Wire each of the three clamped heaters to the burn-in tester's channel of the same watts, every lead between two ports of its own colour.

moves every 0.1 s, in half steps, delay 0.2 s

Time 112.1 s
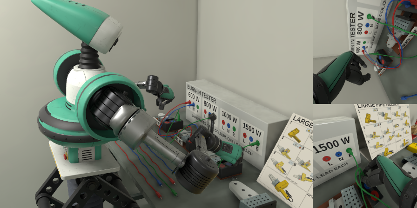C520 R577670560531576557589497455000t517536624i516556626m507545563r490543556l478541551e526627460 L504644648471571564409500459011t516471624i515435625m506456574r490460566l478461559e420619643

R500516500498502503500t502526489i505473487
R500510500503514512500t500509497i501490497e503500512 L504500505
R500502500509526521500t500499500i500501500 L506500509
R500500500507522518500t500499500i500501500 L507498515503500500500
R498496499t500499500i500502500 L505498514
R484476481t500499500i500502500 L505496514503500500500
R471456462493498500500t500495499i499506499m500500502r500499501l500499501 L505496514504498498500
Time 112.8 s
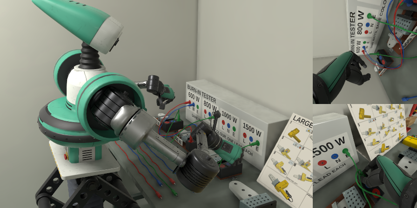C520 R577670560530577556583508445003t516533625i516558627m507545563r490543556l478541551e527627463 L505644649471570565409500459011t516471624i515435625m506456574r490460566l478461559e420619643

R469450460474488501500i499507499m500501504r500500503l501499504 L504496515506498499500
R477456474456476500500t499497500i499505499m500500505r500499504l501499503 L504496515506498499500
R485464487443470500500m499498507r500497505l501499506e530460517 L507498518506500499500
R489470492440468501500r500498506 L507498518504500498500
R490472493440470501500m500499504l500499504 L506498519504498498500
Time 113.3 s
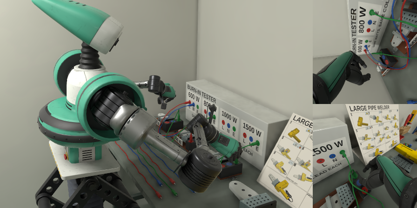C520 R571662553526585546587500451011t516528624i515565625m507545567r490543559l478540554e528623458 L506643653470568567410502457011t516471624i515435625m506456574r490460566l478461559e420618644

R489474492443470500500m500500502r500500502l500500502 L505496516
R491476491443470500500m500500502r500500502 L505496514503500500500
R491478491442468502500m500500502 L503496512
R494480488440470501500e518464533 L503498512
R495482486441470499500e518462530 L503498512
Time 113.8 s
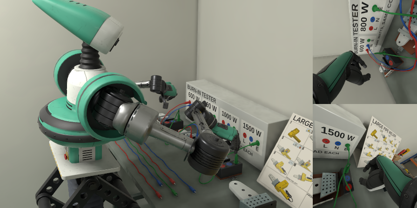C520 R568655549519598503596482481011t515529624i515565625m506543573r490540565l478539559e534615466 L508643658471566569410505457011t516471624i515435625m506456574r490460566l478461559e421618644

R500486483443470500500 L503498512
R503492480443470500500 L503498510
R510500475443470500500 L503498510
R517510473446470500500 L503498510
R526520467460478501500 L503498510
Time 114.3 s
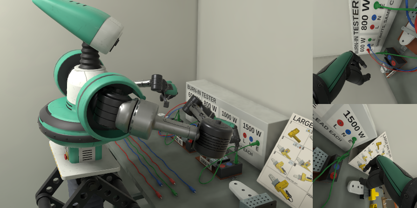C520 R568651543524588459597482518011t515529624i515565625m506543574r490540566l478539559e538606473 L509642661471566569410505457011t516471624i515435625m506456574r490460566l478461559e420617644

R529526467477488501500 L502498507
R519518477
R507506490
hold
hold
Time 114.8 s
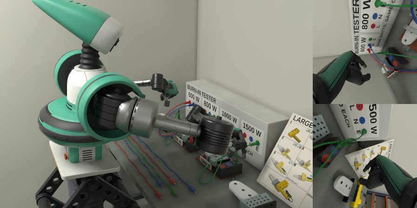C520 R574655535532572439592490537011t515529624i515565625m506543574r490540566l478539559e539604472 L509642663471566569410505457011t516471624i515435625m506456574r490460566l478461559e421617644

R500500500
L500498500
hold
R500500500
L500498500
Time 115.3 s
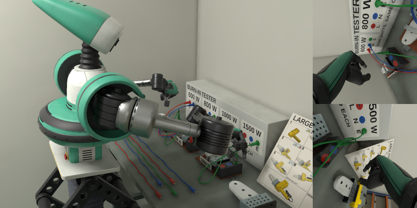C520 R574655535532572439592490537011t515529624i515565625m506543574r490540566l478539559e539604471 L509642663471566569410505457011t516471624i515435625m506456574r490460566l478461559e421617644

hold
R500500500
hold
B497501500
B488504500
B475508500
B462513500
B451516499
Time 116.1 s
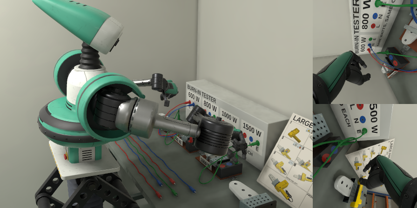C520 R573656535532572439592491537011t515529624i515565625m506543574r490540566l478539559e537604471 L509642663470566569410504457011t516471624i515435625m506456574r490460566l478461559e419617644

B444519499
B441520499
B441520500
B445518500
B451516500
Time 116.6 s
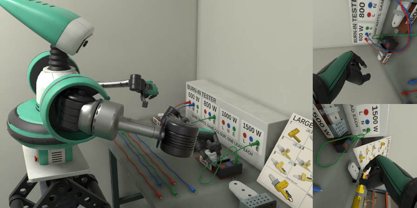C520 R546655532532572439592490537011t515529624i515565625m506543574r490540566l478539559e511604468 L482642660471566569410505457011t516471624i515435625m506456574r490460566l478461559e393617642

B461513499
B472509499
B486504500
hold
hold
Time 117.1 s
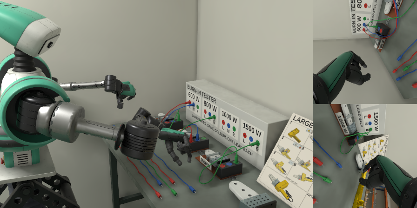C520 R521654529533572439592490537011t515529624i515565625m506543574r490540566l478539559e487604465 L457641657471566569410505458011t516471624i515435625m506456574r490460566l478461559e369617639

hold
hold
hold
hold
hold
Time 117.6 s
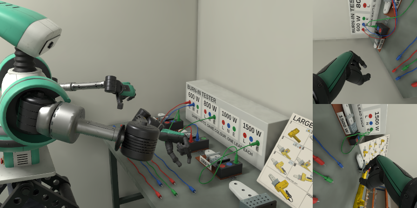C520 R522655529532572439592490537011t515529624i515565625m506543574r490540566l478539559e486604465 L458642657471566569410505457011t516471624i515435625m506456574r490460566l478461559e368617639

hold
hold
hold
R513514502497498500500 L510528507
R526534504493496500500 L523560516
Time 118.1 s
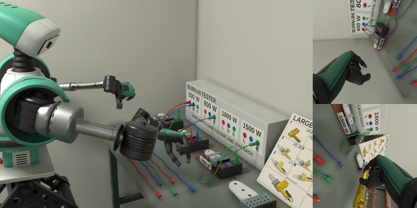C520 R521655529532572439592490537011t515529624i515565625m506543574r490540566l478539559e486604465 L457642657471566569410505457011t516471624i515435625m506456574r490460566l478461559e368617639

R531556505488494499500 L532592521
R526566504487494501500 L532604521
R518566503490494500500 L524608515503500500500
R507560500493494500500 L516598512
R503550500496496499500e494516515 L508580506501500498500
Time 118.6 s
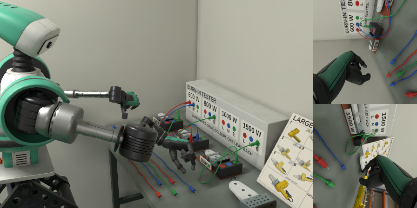C520 R527665530534568435591493540011t515529624i515565625m506543574r490540566l478539559e485608469 L462658660470566569410504457011t516471624i515435625m506456574r490460566l478461559e372623635

R500540500e496512512 L503560502
R500522500e498506506 L500532500
L500514500
hold
R500498500
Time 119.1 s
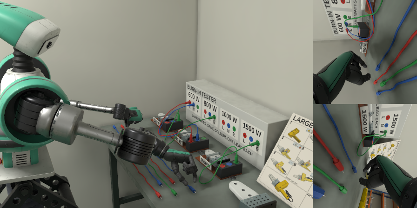C520 R528677530536565433590495543011t515529624i515565625m506543574r490540566l478539559e484612473 L465677662470565570410505457011t516471624i515435625m506456574r490460566l478461559e374630631

R502502501 L498502499t499499500i500502500
R512514507500502500500 L500520500t500496499i501504499m500500499r500500499
R519530511 L504540501500498500500t500499500i500502500m500501500r500500501
R516536512500502500500 L506546499t500497499i500503499m500500499r500500499
R508536506 L503538500t500494499i500506499m500500497r500500497l501499498e510506493
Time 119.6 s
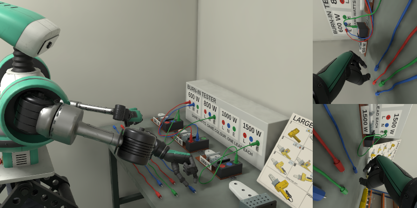C520 R529678531535565433590495543011t515529624i515565625m506543574r490540566l478539559e483613474 L465678662471565570410506457009t515470624i515436625m506456574r490460566l478461559e374630631

R502526501 L500526500t500501500i500499500m500500501r500499500l501500500
R498518499 L499516502500500500500m500500501r500500501l500500501
R498510499 L500510500m500500502
L500504500t500502501
Ri500499500 Lt501503501
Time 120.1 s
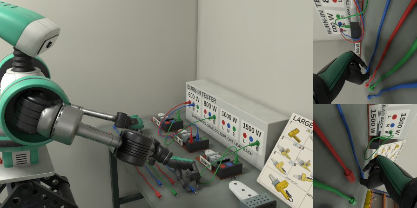C520 R531685532535565433591495542010t513529624i515565625m506543574r490540566l478539559e481616478 L465687662470565569410506456005t515468624i516438625m506457574r490460565l479461559e376632628

Rt504499500
Rt503502500i500497500 Lt502499501i500501501
R497506500t503504500i501495500 L500504500t502497501i500503501
R492506504 L502508501t501496500i500505500
Rt503505501i501493500 Lt502495500i501507500
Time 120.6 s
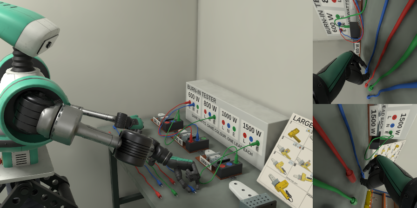C520 R531686532535565433591494542010t512529624i515565626m506543574r490540566l478539559e481617478 L466687662470565569410505456006t514468624i516437626m506456574r490460566l478461560e377633628

R493506502t502504500i501492499 Lt502494500i501507500
R497506500500500503500t502505500i501491499 Lt502499500i500505499
R497508500t502506500i501490499 Lt503491497i502510496m500500499r500500499l501500499
Lt504483493i504518492m500500497r500500497l501500497
Rt502501500 Lt504477491i504524489
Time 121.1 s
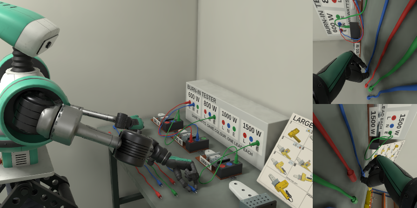C520 R530685533535565433591494542002t513535624i515562627m506543574r490540566l478539559e481617479 L466687662470565570410506456002t513465625i515441627m506456574r490460566l478461560e377633628

Rt503509497i503486495m500500499r500500499l501500499 Lt503480492i504524490m500500497r500500497l501500497
Rt504516493i504478491m500500497r500500497l501500497 Lm500500497r500500497l501500498
Rt504522491i505472488 Lt504481493m500500497l500500498
Rt504524489i506469486m500500497r500500497l501500497 Lm500500497r500500497l500500498
Rt504525489i506468485m500500497r500500497l501500498
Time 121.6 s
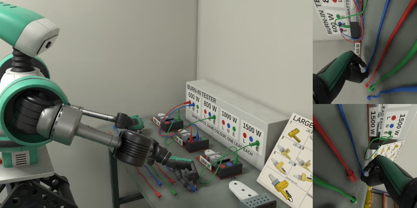C520 R530685533535565433591494541000t514538624i515560627m506543572r490540564l479539558e481617479 L466687662470565570410506456000t513463624i516441626m506456570r490460561l479461556e377633628

Rm500500497l500500498 Lt505480492m500500497r500499497l500499498
Rm500500497r500500497l500500498
Rm500500497l500500498 Lm500500497l500499498
Rm500500497r500501497l500501498 Lm500500497r499499498
hold
Rm500500497l500501498
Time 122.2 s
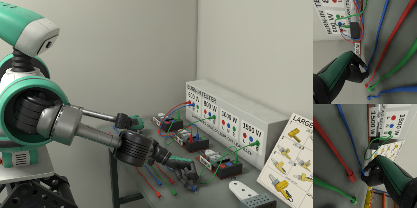C520 R530685533535565433591494541000t514539624i515560627m507544567r490540559l479539554e481617479 L466687662470565570410506456000t513463624i516441626m507456565r490459558l479460552e377633628

Rr499501498 Lm500499499r500498499l500499499
hold
Rm500501499r500501499l500501499
R496502499t503521491i506471487r500502499 L498502499t504483494i504521492
R494484501t502516494i504475490m500501499 L500482497t503487495i503518493
R495458506t502513495i504479492 L501460491t503489496i501516494
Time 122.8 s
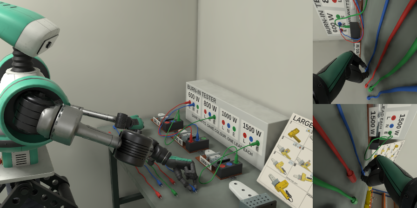C520 R530685533535565433591494541000t514539624i515560627m507544563r490542556l478541551e481617479 L466687662470565570410506456000t513463624i516441626m507455563r490457556l478458551e377633628

R495430516t501510497i501484495e514468498 L506432485t503490497i499514495
R491418523t504505499i497491497e514464505 L511418478t503494498i501508497
R486420527t505504499i499493498m500500502r500499502l501500501e512468511 L513420472t502495499i501505498m500500502r500500501l501500501
R487436525i500494498m500499503r500499503l501499502e508476513 L513436472t501495499m500501503r500501503l501501502
R493466517m500499504r500499503l501499503 L507464483m500501504r500501503l501501503
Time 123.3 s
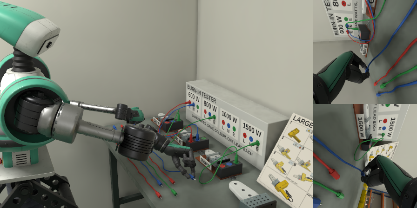C520 R528671537535566433591495542001t513535625i516558626m507545563r490543556l478542551e483612478 L467673659470566569410506456002t514465624i516442626m507455563r490457556l478458551e377630630

Rt501507498r500499502 L504488495r500501503
R500500500r500499502
hold
hold
hold
hold
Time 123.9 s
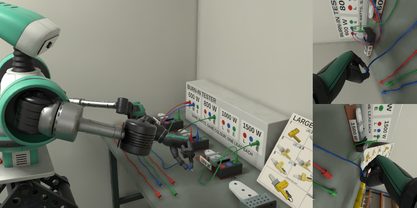C520 R527665539534566433591495542001t515535625i516558626m507544567r490541560l479541554e484608479 L469667656470565569410505456002t515466625i516442625m507456567r490458560l479459554e378629631

L500502500
Rt499507498m500500501l500500501
hold
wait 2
R502478501499486502500 L511470485490496490500
R502458504496472502500 L523440472475492480500
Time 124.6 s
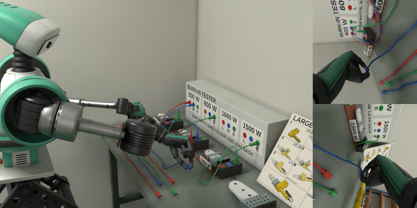C520 R527665539534566433591495542001t514535624i516559626m507544568r490541560l478541555e484608479 L469667656470565569410505456002t515466625i516442625m507456567r490458560l479459554e378629631

R505446504495462504500 L536430454464488468500t499494498i500505499m500500501r500500501l500500501
R506454505494456505500 L546444444457486464500
R511456508494454505500 L550458438454484461500
R516460512493454502500e505462452 L551466440452484460500e530516480
R521462513493454502500e503462455 L549470439453484459500
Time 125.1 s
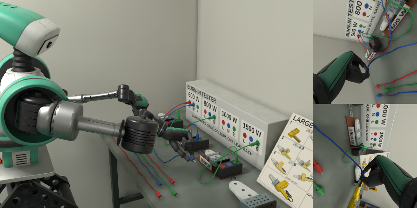C520 R528656541549564441578499563001t514535624i516559626m507544568r490541560l478541555e487602471 L476656647480584550416511447001t513465624i516441626m507456568r490458560l479459555e383630629

R522462514494456505500 L550474438453484459500
R525458516494460505500 L554478433455486463500
R530458520495466504500t500508498i501492498m500500499r500500499l500500499 L555482431462488467500
R529464521499480502500 L550486438476492478500
R524472518t501508498m500500498 L541490451490496490500
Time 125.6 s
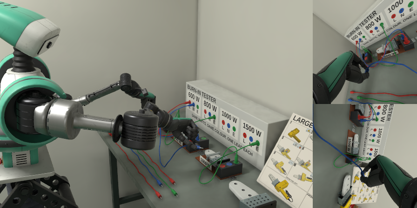C520 R534646545567563460548506588001t514535624i516559626m507544568r490541560l478541555e487594460 L490649629508599510429513431001t513465624i516441626m507456568r490458561l478459555e390636622

R513484512t501507498r500501499 L523492472
Rt501505499i501493498m499500500 L507496490
Rm500500501r500500501
R498498499t501506498l501500501
Rt501507498i501494498m500500501
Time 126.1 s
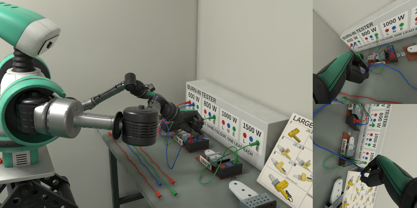C520 R539640549569563465540507592001t514535625i516558627m507544566r490542559l478541554e487591460 L499647619517598499433511427001t513465624i516441626m507456568r490458561l478459555e397638616

hold
R500500500 B501500501
B505501510
B512501524
B520503541
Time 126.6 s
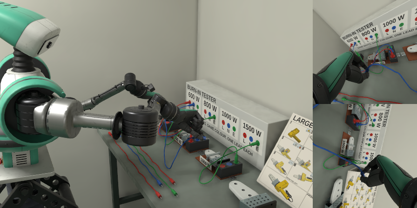C520 R539640549569563465540507592001t514535625i516558626m506544567r490541560l479541555e487591460 L499647619517598500433512427001t513465624i516441626m507456568r490458561l478459555e397638616

B527504554
B532505565
B535505571
B536506573
B535506569
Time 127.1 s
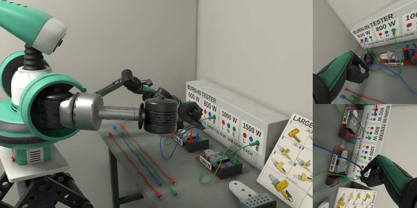C520 R542640577574563476525507597001t514535625i516558626m506544567r490542560l479541555e504591482 L492647640517598502445512418001t513465624i516441626m507456568r490458561l478459555e391638623

B531505562
B525504552
B518502538
B510501521
hold
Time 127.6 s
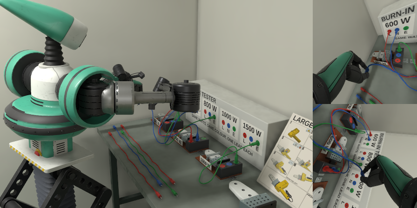C520 R538640620577563492504507600001t514535625i516558626m506544567r490542560l479541555e523591521 L476647670516598506464511408001t513465624i516441626m507456568r490458561l478459555e380638632

hold
hold
hold
hold
hold
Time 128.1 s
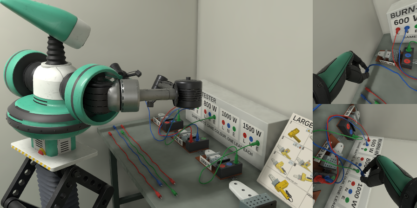C520 R536639629578563497499507600001t514535625i516558626m506544567r490542560l479541555e525591527 L470647676516598507468512406001t513465624i516441626m507456568r490458561l478459555e379638632

R501504518498492499500 L530492497496498492500
R503510537497480500500 L560486492491494481500
R512520548494470501500 L591488490485490467500
R525526548493462502500 L604500489480488456500
R533530544493458502500 L609520490477486451500
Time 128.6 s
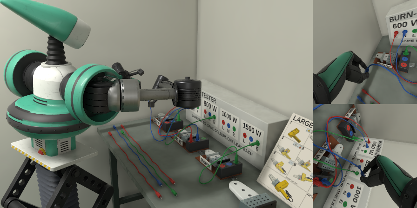C520 R536641633578563501493508599001t514535625i516558626m506544567r490542560l479541555e524591529 L476646676522598504471510405001t513465624i516441626m507456568r490458561l478459555e383638632

R540530537494458501500 L601540490477486451500e534512470
R542528531496466499500t500507498 L581560490482488457500e513510482
R543524526497476500500t500508498i501493498 L558570492486490465500t502494499i501507498r500500499e496506495
R536522522m500500499r500500499l500500499 L535570496493494480500m500500499l500500499e495506496
R531516515500496500500 L518558499497498490500
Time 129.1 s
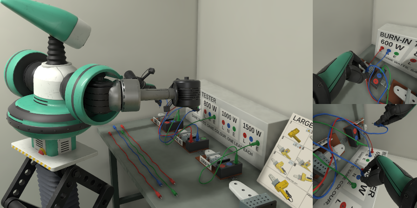C520 R543648644574564520463513592001t514535625i516558626m506544567r490542560l479541555e524592531 L501650673554584492483501401001t513465624i516441626m507456568r490458561l478459555e395640625

R517512507t501507498 L508534499t501493498r500500499
Rt501506498i501494498 Lt501495498i501505498
Rm500500501l500500501
Rr500500501 Lm500500501r500500501
Ll501500501
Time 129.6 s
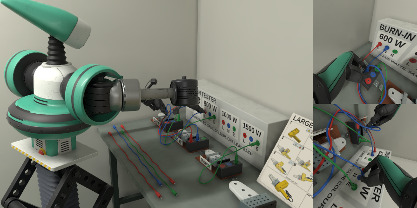C520 R551652648572564525456515589001t513535625i516558626m506544567r490541559l479541554e522592534 L509663672564576490486498401001t513465625i516442626m507456567r490458559l478459554e395641624

hold
R498498499
hold
hold
hold
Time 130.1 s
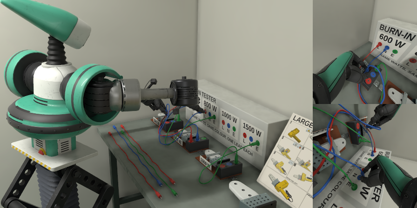C520 R550652648572564525456514589001t514535624i516559626m506544568r490541560l478541555e522592534 L509663672564576490486498401001t513465624i516442625m507456568r490458560l479460555e394641624

R502516507502508501500 L522504496496500499500e518486506
R506532512502516501500 L543510492493500500500e535474510
R511532515500514500500 L546516494e538476505
R518520513 L532522496497498500500e530488497
R513506509501502498500 L517516497
L505504496
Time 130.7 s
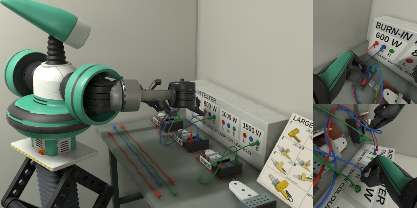C520 R551656649573565520462514592001t514535624i516559626m506544568r490541560l478541555e520596538 L514665671565575487486495401001t513465624i516442625m507456568r490458560l479460555e400638625

R498498499
hold
hold
hold
R504498501 L500502500
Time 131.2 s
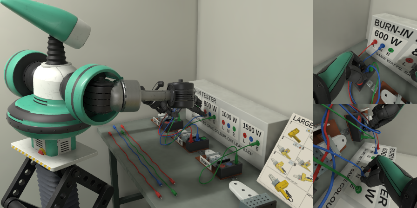C520 R553658651574564519464514592001t514535624i516559626m506544568r490541560l478541555e519597540 L517667670565575487487495401001t513465624i516442625m507456568r490458560l479460555e402637624

R506498502 L498506499
R510498503 L498510499
R514500505 L498512499
L500508500500502500500
L500506500
L500504500500500500500
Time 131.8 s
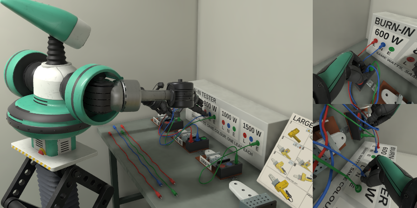C520 R555658651574564519464514592001t514535624i516559626m506544568r490541560l478541555e519597541 L517669670565575488487495401001t514465624i516442625m507456568r490458560l479460555e402637624

hold
Lt500493499i501506499
Rt501509497i501493498 Lt500490498i501508498m500500499r500500499l500500499
R506500502497498500500t502512496i502490497m500500498r500500498l501500499 L500506500502502501500t501484495i502515495
R509502504496496499500t502513496i502489497m500500497l500501498 L500510500503504500500t502478491i503521491m500500498r500499498l500500498
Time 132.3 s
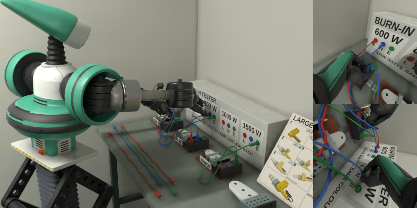C520 R556658652574564519464514592001t514535624i516558626m506544568r490541560l478541555e519597541 L517669670565575487487495401001t514465624i516442626m507456568r490458560l479460555e402638624

R511500505494496498500t501513496i501488496r500501497 L497514500504506501500i504522491m500500497r499499497l500499498
R513500502495496496500t501515495i502485495m500500497l500501498 L497516500504504501500
R513498502t500516494i502483494m500501498r499501498 L500512500m500499498r500499498l500499498
Rt500518493i503481493 Lm500499498
Rt500520493i504479492l500500499
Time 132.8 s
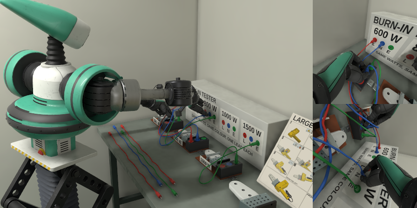C520 R556658652574564520461517591000t516537624i516559626m507544565r490542558l478542552e518596543 L517670670565575487483498401000t513464624i516443626m507456565r490458557l478459552e401638624

Rt500522491i504477490r500501499
Rt501525489i505473488 Lt502484495i503516494
R511500498499500502500t501528488i502470486 L502506501496496502500t501495498i501506498
R508502499497498500500t503528487i502470485 L500500500493494502500t500501500i500499500
R511500498 L500500500493494502500t500501500
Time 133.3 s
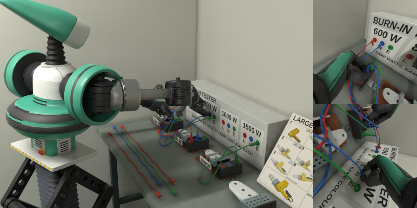C520 R557658652574564520461517591000t514538624i519558626m507545563r490543556l478542551e518596543 L517670670565575488483498401000t513464624i516442626m507455563r490457556l478458551e401638624

R513500499m500500499 L502500501498498503500t500501500i499498500
L504498501503500512500t500502500i499498500
R510500500498500499500 L507494498508500523500t500504500i499496500
R510500500 L510492497510502530500m500500501r500500501l500500501
L508494499510502530500t501502500m500500502r500500503l500501501
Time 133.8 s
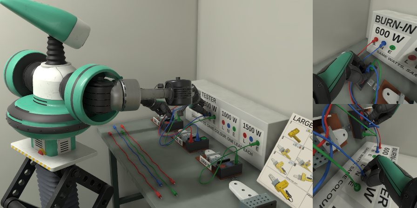C520 R557658652574564520460518590000t514538624i517559626m507545563r490543556l478542551e518595543 L517670670564576487487495401004t513466624i516440626m507455563r490457556l478458551e403637624

L506496499507502520500m500501507r500502506l501502505
Lt501500500m499501504r500501504l500501503
Lm499501506r500503504l501501505
Li500501499m499500505r500502504l500501504
Rt505527487 Lm500500505l501501504
